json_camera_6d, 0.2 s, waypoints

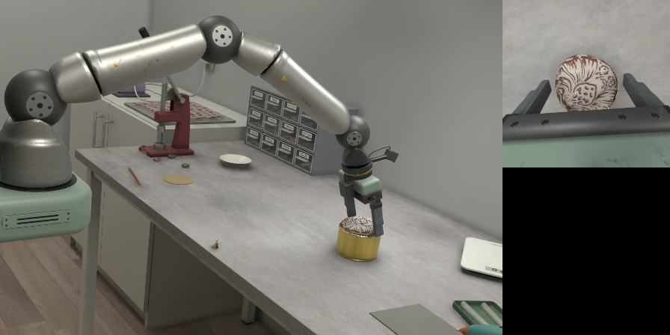R 265 125 1584, 18 90 39, 38 30 -88, 110. Base. Camera 610, 12 -95 -28
{"arm": {"position": [0.265, 0.125, 1.584], "rotation": [0.907, -0.306, 0.288, 0.380, 0.300, -0.875], "gripper": 0.110}, "base": [0.000, 0.000, 0.000]}

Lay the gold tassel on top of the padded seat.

{"arm": {"position": [0.257, 0.095, 1.574], "rotation": [0.901, -0.311, 0.303, 0.396, 0.300, -0.868], "gripper": 0.110}, "base": [0.000, 0.000, 0.000]}
